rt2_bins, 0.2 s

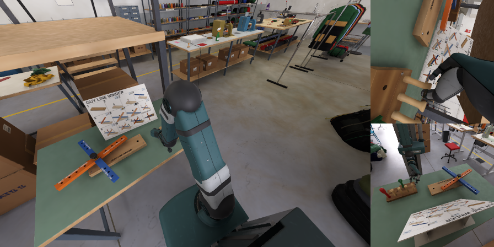R 581 57 100, 68 -45 -57, 55 83 0, 17, tips 15 25 124, 15 69 126, 7 44 74. Base. Head -25 47. Camera 12 138 753, 62 -29 -73, -43 -90 0

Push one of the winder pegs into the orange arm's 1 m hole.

0 136 128 121 128 128 127 211 128 128 128 128 128 128 128 128 128 128 128 128 128 128
